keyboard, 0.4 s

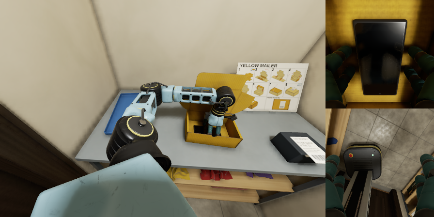R 410 328 -135, -1 100 -1, 37 0 -93, 112, tips 18 -66 131, 19 66 131, -19 66 131, -19 -66 131. L 248 472 363, 0 100 0, -16 0 -99, 81, tips 19 48 131, 19 -48 131, -19 -48 131, -19 48 131. Base. Head 68 41. Camera 1310, 0 65 76, 100 0 0

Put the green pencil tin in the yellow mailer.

L> d1 r52 w1 x1
